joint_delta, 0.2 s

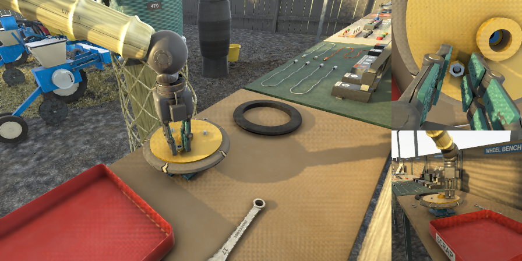R joints 99 36 59 100 -87 -64 67, 743 -143 112, 0 0 -100, 9 100 0, 24. Torso joints 797. Base. Camera 1199 -282 462, -77 32 -55, 42 90 -7

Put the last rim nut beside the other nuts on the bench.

R510498491501508505753500 T497 B500500500
